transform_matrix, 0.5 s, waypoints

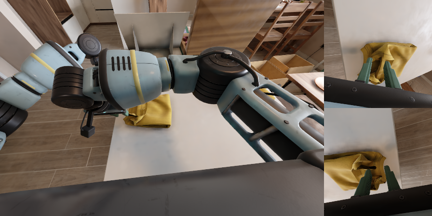R 453 132 880, 29 -15 -95, 9 99 -12, 31. L 581 117 878, -21 -45 -86, -8 -87 48, 28. Base. Head -6 54. Camera 206 -7 1242, 58 -6 -81, -10 -100 0
right matrix: -0.952 0.092 0.292 0.453 0.051 0.988 -0.146 0.132 -0.302 -0.124 -0.945 0.880; gripper: 0.031
left matrix: 0.974 -0.081 -0.213 0.581 -0.172 -0.874 -0.455 0.117 -0.149 0.479 -0.865 0.878; gripper: 0.028
base: 0.000 0.000 0.000
head: -0.099 0.948

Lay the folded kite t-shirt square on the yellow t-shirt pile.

right matrix: -0.948 0.093 0.304 0.454 0.086 0.996 -0.037 0.131 -0.306 -0.009 -0.952 0.928; gripper: 0.040
left matrix: 0.984 -0.096 -0.148 0.580 -0.130 -0.963 -0.237 0.115 -0.120 0.253 -0.960 0.927; gripper: 0.040
